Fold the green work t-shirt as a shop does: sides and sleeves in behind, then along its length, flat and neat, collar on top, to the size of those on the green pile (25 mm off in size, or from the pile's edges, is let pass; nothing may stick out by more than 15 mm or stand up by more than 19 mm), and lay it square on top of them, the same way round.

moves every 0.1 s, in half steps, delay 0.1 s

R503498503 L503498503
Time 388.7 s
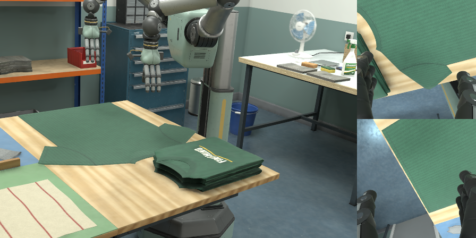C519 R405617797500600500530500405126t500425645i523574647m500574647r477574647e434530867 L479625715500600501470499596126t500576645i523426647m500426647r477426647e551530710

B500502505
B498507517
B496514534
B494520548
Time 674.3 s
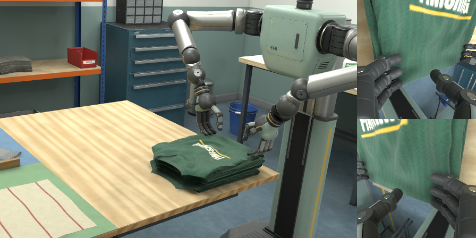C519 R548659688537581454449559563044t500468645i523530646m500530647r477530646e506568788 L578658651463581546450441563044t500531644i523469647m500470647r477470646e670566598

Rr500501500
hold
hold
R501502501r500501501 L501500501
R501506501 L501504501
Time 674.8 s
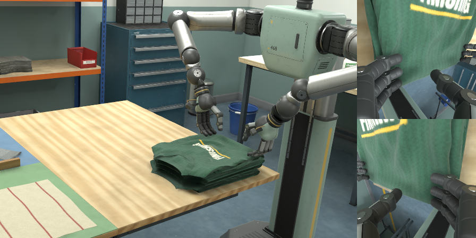C519 R548660688537581454449559563045t500468645i523530646m500530647r477530646e506568788 L578659651463581546450441563045t500532644i523470647m500470647r477469646e670567598

R500510503 L501506501
R500510503 L500506503
R501510501i500501500m500501500 L501506501i500500499
R503510503r500502500 L501506501
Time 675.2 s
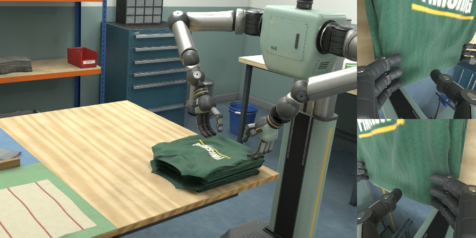C519 R548661688537581454449559563044t500468645i523530646m500529646r477529647e506569788 L578660651463581546450441563045t500532644i523470647m500470647r477469646e670567598

R503508503 L501506501
Ri500502501r500504500 Li500499500
R503508500i500503501m500503501 L500502500
Rm500504501r500505501 L500504500
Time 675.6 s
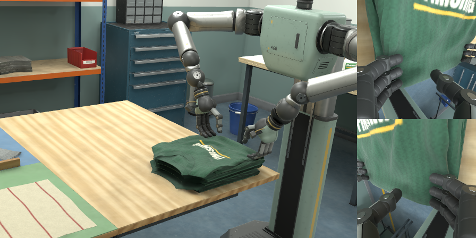C519 R548662688537581454449559563043t500468645i523529646m500528646r477528646e506569787 L578661651463581546450441563044t500532644i523470646m500470647r477470646e670568598

R503508503 L501504501
Ri500504501m500505501r500506501 L501504501i500498501r500499501
hold
Ri500505502r500507502 L500504503r500498501
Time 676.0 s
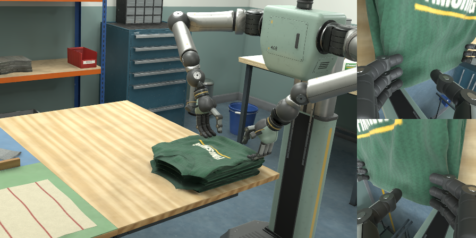C519 R548662688537581454449559563043t500468645i523529646m500528646r477528646e506570787 L578662651463581546450441563044t500532644i523471646m500470647r477471646e669568598

Rm500506501
Ri500506502r500508502
Rm500506501 Li500497500m500498500r500497500
Rm500506501
Ri500506501m500506501r500508501 Li500496501r500496501
R503498503m500507501 L501490501r500496501
R503484503 L501476501
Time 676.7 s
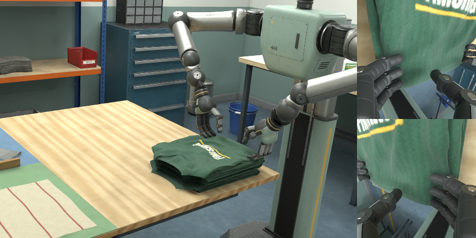C519 R548662688537581454449559563044t500468645i523529647m500529646r477529646e506569787 L578662651463581546450441564044t500532644i523471646m500470646r477471646e669568598

R501476501r500507501 L500470503m500498501r500496501
R501472501 L500470503i500499500m500500501r500499500
R500470500i500499499m500498500r500500501 L496470499i500501499m500501500r500501499
R499474496i500497499m500495499r500495499 L490474493i500502499r500502499
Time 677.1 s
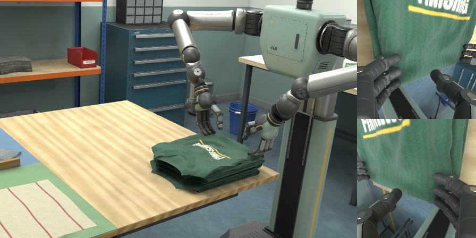C519 R548657688537581454449559563050t500468645i523535648m500536647r477536648e506567788 L578657651463581546450441563046t500532644i523467647m500468647r477467647e671566598

R490480484i500496499r500494499 L473478479
R483482474 L459482464i500501500r500501500
R477486466 L445486450
R473488459 L434486442
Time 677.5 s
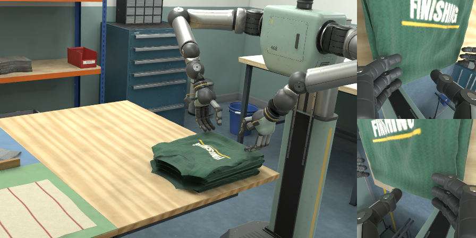C519 R546653685537581454449559563046t500468645i523531647m500531646r477532647e506565787 L573652646463581546450441563045t500532644i523469646m500470647r477469647e668564598

R473490456 L430490438e435490500
R472494455 L424494435500498500500e426492503
R472498455 L425498436e424496505
R473500456 L430502438e424500511
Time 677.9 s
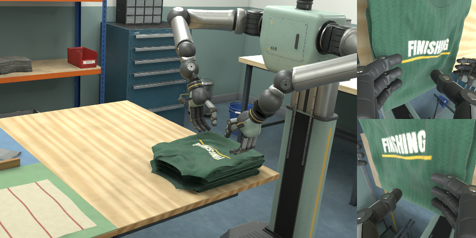C519 R540651675537581454449559563046t500468645i523531647m500531646r477531647e505564778 L557650632463581546450441563045t500532644i523469647m500470647r477469647e655562598

R476504462 L438506443e428502515
R480506469 L449508455
R487508479 L463508469
R493512490 L480512483
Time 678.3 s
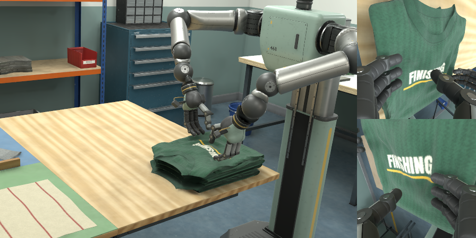C519 R534652666537581454449559563046t500468645i523531647m500531646r477531647e506565770 L542652620464581547449441563045t500532644i523469647m500470647r477469647e640562600

R497516497 L492518494
R500518500 L500520500
R501520501 L501522501
R503522503 L501524501
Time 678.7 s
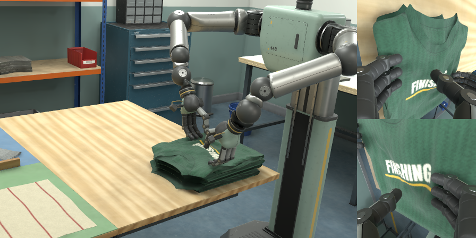C519 R533655664537581454449559563046t500468645i523531647m500531646r477531647e506567768 L539655617463581546449441563045t500532644i523469647m500470647r477469647e636565602

R501516504 L501516504
R500506503
hold
hold
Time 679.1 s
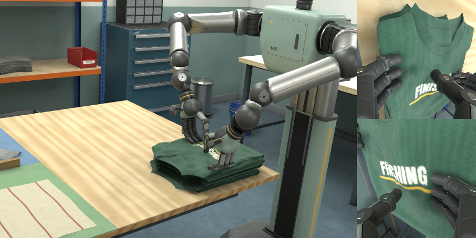C519 R533659664537581454449559563046t500468645i523531647m500531646r477531647e507569767 L539659617463581546449441563045t500532644i523469647m500470647r477469647e635567602

L501498501
L501500501
R501504501 L501502501
R501510501 L501506501
R503512503 L501506501
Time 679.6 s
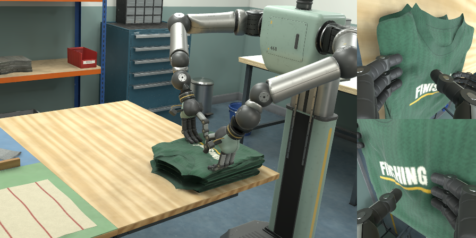C519 R533660664537581454449559563046t500468645i523531647m500531646r477531647e507569767 L539659617463581546449441563045t500532644i523469647m500470647r477470647e635567602

R503512503 L501506501
R500512503 L503506503
R500514503 L501506504
R503512503 L500506503
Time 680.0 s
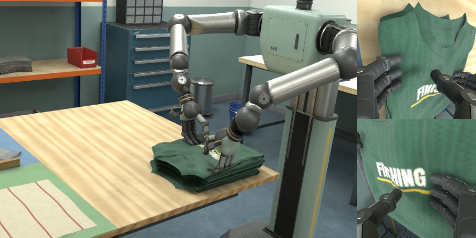C519 R533662664537581454449559563044t500468645i523528646m500529646r477529646e507570767 L539661617463581546449441563044t500532644i523470646m500470646r477470647e635568602

R501510501i500503501m500502501 L501506501
R503510500i500504501r500504501 L501506501
Ri500505501m500504501 L501506501m500499500
R503510500i500506501r500505501 L500506503i500498501m500498501
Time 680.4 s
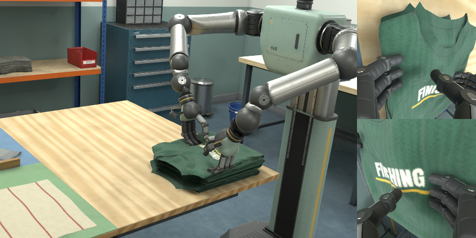C519 R533662664537581454449559563043t500468645i523527646m500528646r477528646e507570766 L539662617463581546449441563043t500532644i523471646m500471646r477471646e634568602

Rm500505501r500506501 L500508503i500497501
Ri500507502m500505502 Lm500497501r500498501
Rm500505502r500506502 Li500496501
Ri500507502m500505502r500506502 Li500495501m500496501r500497501
Ri500507502m500505502r500507502 Lm500495501r500496501
Ri500508501m500506501 Li500494501
hold
Rt500498500i500510501m500508501r500509501 Lt500502500i500492501m500493501r500494500
R503506500t500495501i500514501m500512501r500513501 L499500504t500506500i500487501m500488501r500490500
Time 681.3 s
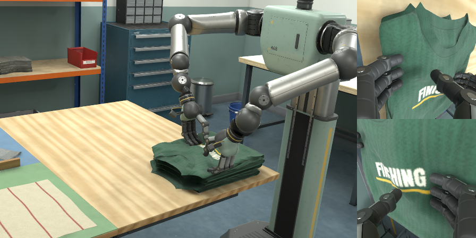C519 R533662664537581454449559563045t500468645i523529646m500530647r477529647e507570766 L539662617463581546449441563043t500532644i523471646m500471646r477471647e634568602

R503498500t500492500i500519500m500517500r500518500 L497490506t500509500i500482500m500483500r500485500
R500490500t500489500i500523499m500521499r500522499 L499482504t500511501i500478500m500479500r500481500
R494482503t500488500i500526498m500523498r500525498 L501476501t500512501i500477499m500477499r500479499
R484472504t500487500i500527497m500524497r500526497 L503468500t500513500i500478498m500477498r500478498
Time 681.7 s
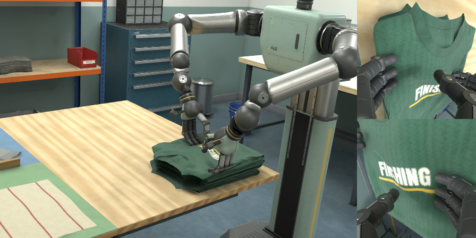C519 R533660663537581454449559563061t500461645i523539647m500540647r477540647e507570766 L539660618463581546449441563062t500539645i523459647m500459647r477460647e634567602

R473468504t500487500i500525496m500522497r500524497 L504462496t500513500i500484498m500480497r500480497
R459468504m500512499r500517497 L506464489i500499500m500497500r500496500
R445470504i500506499m500496501r500506499 L509470483i500507501m500506501r500505501
R432476503i500490503m500489502r500490502 L513478476m500510502r500509502
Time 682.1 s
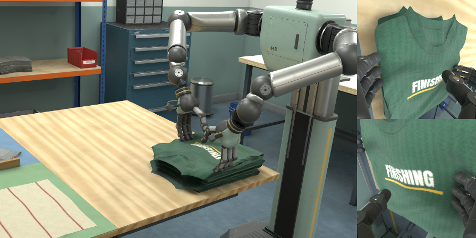C519 R527654664537581454449559563099t500448645i523568644m500565644r477567644e506566767 L539653616463581546449441563098t500552645i523438645m500436645r477438645e637563601

R422482504i500485504m500489502r500486503 L514482472m500507501
R419486507i500486503r500487503 L516486470
R422488507t500499500 L516488470
R428490504i500496500r500496500 L514490475i500501500
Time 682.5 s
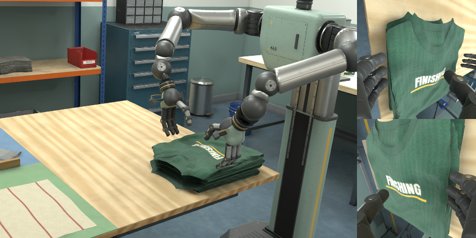C519 R511650664537581454449559563091t500446645i523557646m500554646r477557646e506563767 L542649610463581546449441563091t500554645i523446646m500446647r477446647e638561601

R439492504r500498500 L511492480
R459494501 L507494487
R472494500 L506494492
R487496501
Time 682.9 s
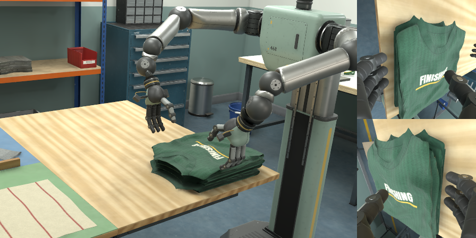C519 R497648665537581454449559562091t500445645i523553647m500554647r477553647e507562762 L544648604463581546449441563091t500555645i523447646m500446647r477446647e639560601

hold
hold
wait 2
R506502506t500501500i500498500m500498500r500498500 L500500506t500499500i500503500m500502500r500502500
R508502509t500504500i500494500m500495500r500494500 L499502513t500495500i500506500m500506500r500506500
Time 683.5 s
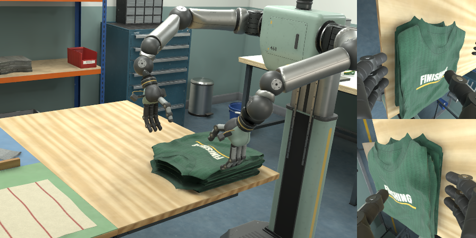C519 R496648664537581454449559563091t500445645i523553647m500554647r477553647e507561761 L544647604463581546449441563091t500555645i523447646m500446647r477446647e639560601

R518502513t500508500i500491500m500491500r500491500 L494502528t500492500i500509500m500509500r500509500
R531502514t500511500i500489500m500489500r500489500 L489502542t500489500i500511500m500511500r500511500
R542504517i500488500m500488500r500489500 L480502559i500512500m500511500r500511500
R552502519t500507500i500488500m500488500r500488500 L474502573t500493500i500512500m500512500r500512500
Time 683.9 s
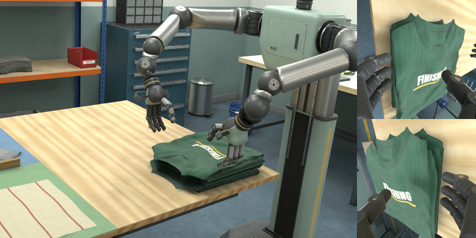C519 R499649666537581454449559563077t500451645i523545646m500546647r477545647e507562765 L543648609463581546449441563077t500549645i523455646m500454647r477454647e639560601

R559502523t500506500i500489500m500488500r500488500 L471502585t500495500i500511500m500512500r500512500
R564504524t500506500i500495500m500495500r500495500 L470502589t500494500i500505500m500505500r500505500
R568504523t500508500i500495500m500495500r500495500 L467502592t500492500i500505500m500505500r500505500
R565504520t500506500 L469504588t500490500
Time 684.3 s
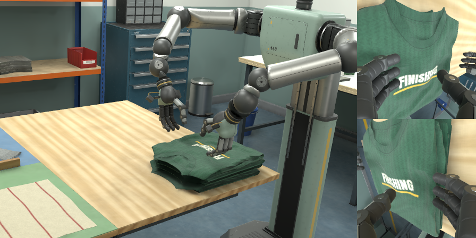C519 R512650671537581454449559563057t500458645i523533647m500533647r477533647e506563773 L537649627463581546449441563058t500542645i523467646m500467647r477467647e636562602

R561506521t500502500 L471506582t500498499m500503500r500503500
R559510520t500501500i500499500 L471506579t500499500i500501500m500501500r500501500
R545512517t500504500 L480512562t500498500m500501500r500501500
R535516513t500503500i500499500m500499500r500499500e500504500 L486516548t500497500i500501500m500501500r500501500
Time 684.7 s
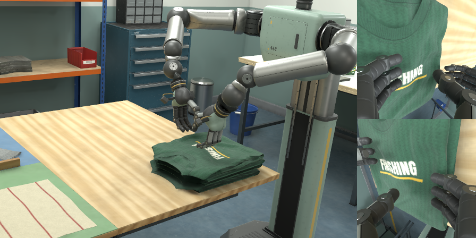C519 R525652675537581454449559563051t500463645i523531647m500531647r477531647e505564779 L530651645463581546449441563049t500536645i523469646m500469647r477469647e629565604

R523522511t500506499i500497499m500497499r500497499e500504497 L493518530t500493499i500503500m500503500r500503500
R513524507t500502500i500499500m500499500r500500499e500510494 L499520516t500498500i500500501m500501500r500501500
R507522504t500502500i500501500r500501500e500518494 L503520506t500499500i500499500m500499500r500499500
R501516501m500501500 L501514501m500499500r500499500
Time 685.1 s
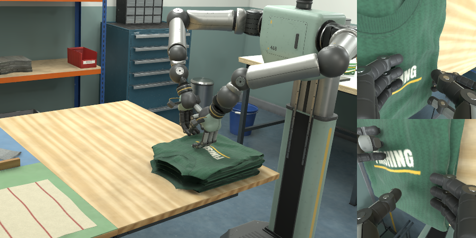C519 R530656677537581454449559563045t500467645i523529646m500529646r477529646e505566780 L528655652463581546449441563043t500532645i523471647m500471647r477471647e625568606

R501514501 L503512500
R503510503 L503506500
L503502500
R501500501
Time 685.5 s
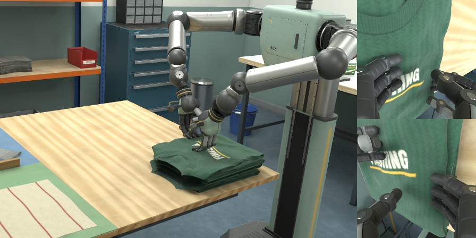C519 R531660677537581454449559563045t500468645i523530646m500530646r477530646e506568779 L527658653463581546449441563045t500532645i523469646m500470647r477470647e624570606

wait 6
L503498500
hold
Ri500501501
hold
hold
R501504501r500500501 L501502501
R501508501 L501506501
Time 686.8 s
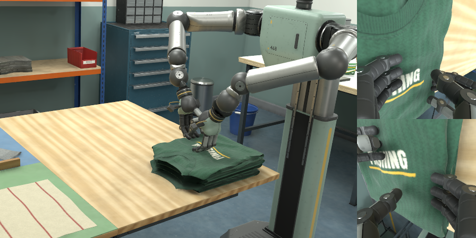C519 R531660677537581454449559563045t500468645i523531647m500530646r477530646e506568779 L528658652463581546449441563045t500532645i523469646m500470647r477470647e625570606

R501512501 L501508501
R503512500 L503506500
R503514500i500501500r500501500 L503506500
Rm500502501 L503508500
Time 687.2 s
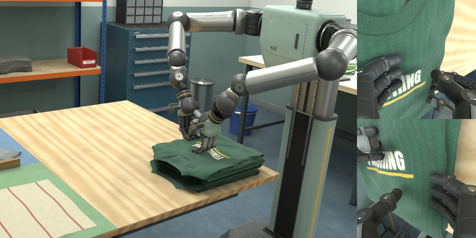C519 R530662677537581454449559563044t500468645i523529647m500529646r477529647e506569779 L528659652463581546449441563045t500532645i523470646m500470647r477470647e624571607

L501508501m500499500
R504510499m500504501r500504500 L501506501r500499500
Ri500504501 L501506501
R506510500i500505501m500505501r500505501 L503508500i500499501
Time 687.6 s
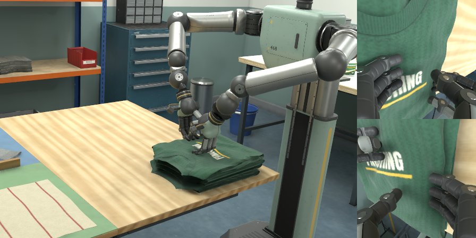C519 R530662677537581454449559563043t500468645i523528646m500528646r477528646e506569778 L528661652463581546449441563044t500532645i523470646m500471646r477470647e624571607

R506512500r500506501 Lm500498500
Ri500506501m500506502r500506502 L501506501r500498500
L501508501m500497501
Ri500507501m500507501r500507502 L501510501m500496501r500497501
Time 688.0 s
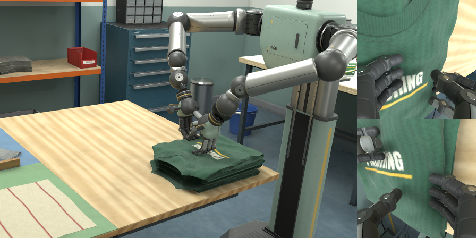C519 R530662677536581454449559563043t500468645i523528646m500528646r477528646e506569778 L528661652463581546449441563043t500532645i523471647m500471646r477471646e624572607

Rm500507501r500507502 Li500498500
Ri500507502m500508501r500507502 L501508501i500497500m500495501r500496501
R503512500i500507502r500508502
Ri500507502 Lr500495501
Ri500507502m500508502 Li500496501m500494502
Ri500508502r500508502
Lm500493501r500494501
Rm500508501r500508501 Lm500493501
Rm500508501r500508501 Li500496501
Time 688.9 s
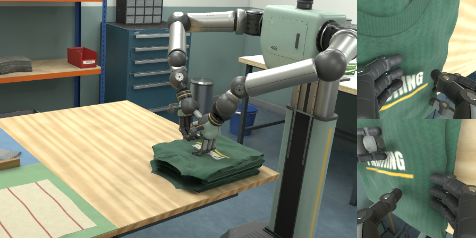C519 R530662677537581454449559563045t500468645i523530647m500530647r477530647e506569778 L528661653463581546449441563044t500532645i523470647m500470646r477470646e623572607

hold
L503510500m500493501r500494501
Ri500508501r500509501
Rm500509501
Lm500493501
Lr500494502
hold
Lm500492501
Li500497500
hold
R501512501t500497500i500511501m500512500r500512501 L503508500t500503500i500494500m500490501r500491501
R503504500t500494500i500515501m500516500r500516501 L501502501t500506500i500490500m500485501r500486500
R504496499t500490500i500520500m500521499r500521500 L500494503t500509500i500485500m500480500r500481500
R501488499t500488500i500523499m500524498r500524499 L501484499t500511500i500481499m500477499r500477499
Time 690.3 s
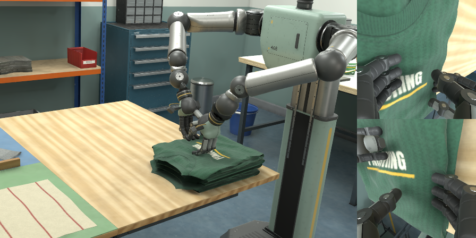C519 R531661677537581454449559563050t500466645i523533647m500534646r477533647e506569778 L527661653463581546449441563049t500534645i523467647m500467647r477468647e623572607

R493480499t500487500i500525498m500525498r500526498 L504476490t500512500i500480498m500475498r500476498
R484472496t500487500i500526497m500524497r500526497 L509470480t500513500i500479498m500475497r500475497
R479466490t500487500i500522496r500522496 L513466470t500513500i500480497m500477496r500477496
R470466487t500487500i500505500m500502501r500504500 L519466453t500513500i500493500m500480496r500481496
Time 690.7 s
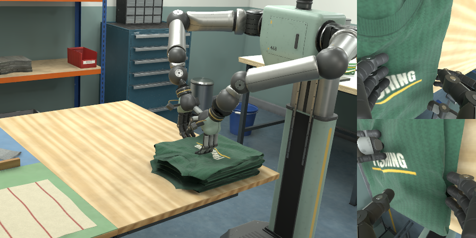C519 R529657676537581454449559563089t500453645i523559646m500560645r477559646e506567778 L528656651463581546449441563085t500546645i523446646m500444646r477444646e625569606

R462470484i500494502m500494503r500494502 L523470441t500510500i500501501m500493499r500498500
R452476483i500490503m500492503r500490503 L526476432i500505502m500508502r500509502
R446482480 L529482427m500514504r500512504
R442486481r500496501 L529486421i500502501m500512503r500509502
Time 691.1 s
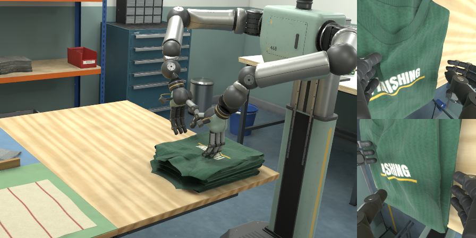C519 R521651672537581454449559563101t500442645i523562646m500561646r477562646e506563776 L532650638463581546449441563110t500557645i523440646m500430644r477433644e632565603

R443488483r500498500 L529490421
R443490483 L529490424
R448490481 L527490428
R452490483 L524492434
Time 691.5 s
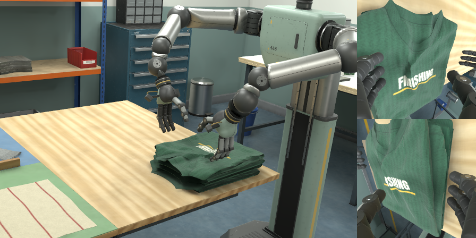C519 R508648668537581454449559563101t500440645i523559647m500559647r477558647e506562769 L538648621463581546449441563101t500560645i523441647m500441647r477442646e637562601

R458492486 L523492441
R466494489 L519494453
R475496491 L513494468
R484496496 L507494482
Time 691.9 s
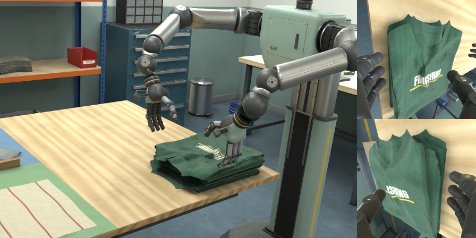C519 R498647664537581454449559563101t500440645i523559647m500559647r477558647e507561762 L542646607463581546449441563101t500559645i523441647m500441647r477442646e638560601

R494496497 L504496490
hold
R500498503
hold
